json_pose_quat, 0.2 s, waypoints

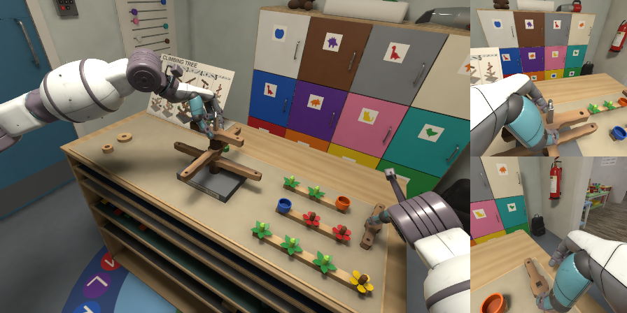R 856 -462 76, 43 30 -85, 57 -82 0, 40, tips 21 16 153, 22 100 155, 9 54 93. L 824 75 201, -2 -53 -85, -100 4 0, 20, tips 22 -29 153, 24 -83 155, 9 -56 79. Base. Camera 277 -255 572, 73 34 -59, 46 -88 7
{"right": {"position": [0.856, -0.462, 0.076], "rotation": [0.081, -0.919, -0.285, -0.259], "gripper": 0.040, "thumb": [0.021, 0.016, 0.153], "index": [0.022, 0.100, 0.155], "middle": [0.009, 0.054, 0.093]}, "left": {"position": [0.824, 0.075, 0.201], "rotation": [0.200, 0.667, -0.692, 0.191], "gripper": 0.020, "thumb": [0.022, -0.029, 0.153], "index": [0.024, -0.083, 0.155], "middle": [0.009, -0.056, 0.079]}, "base": [0.000, 0.000, 0.000]}

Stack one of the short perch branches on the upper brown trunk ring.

{"right": {"position": [0.855, -0.462, 0.077], "gripper": 0.041}, "left": {"position": [0.824, 0.075, 0.198], "rotation": [0.199, 0.667, -0.692, 0.191], "gripper": 0.004, "thumb": [0.024, -0.052, 0.147], "index": [0.027, -0.062, 0.148], "middle": [0.009, -0.055, 0.079]}}
